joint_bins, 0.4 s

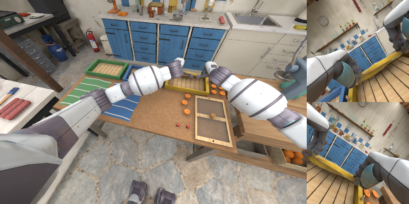R joints 80 44 -66 99 10 -56 67, 887 -186 92, 43 0 -90, 90 -1 43, 0, tips 21 48 154, 32 62 155, 5 60 154. L joints 75 24 -59 95 1 -67 62, 883 6 89, 42 -1 -91, -91 1 -42, 0, tips 21 -53 151, 31 -70 154, 6 -69 151. Torso joints 450. Base. Head 15 54. Camera 201 19 596, 56 15 -81, 26 -97 0

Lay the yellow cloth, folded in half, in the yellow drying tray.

120 133 128 140 121 124 135 0 128 128 128 128 128 128 128 128 128 121 132 126 140 122 123 133 0 128 128 128 128 128 128 128 128 128 128 128 128 128 128 128
